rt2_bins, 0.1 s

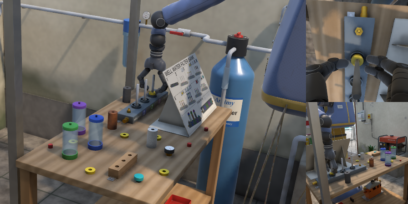R 801 -539 65, 1 2 -100, -100 0 -1, 42, tips 0 -33 159, 15 32 160, -15 31 160. Base. Camera -21 1427 798, 36 -87 -35, -91 -41 8

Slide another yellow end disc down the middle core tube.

0 128 128 137 128 128 128 186 128 128 128 128 128 128 128 128 128 128 128 128
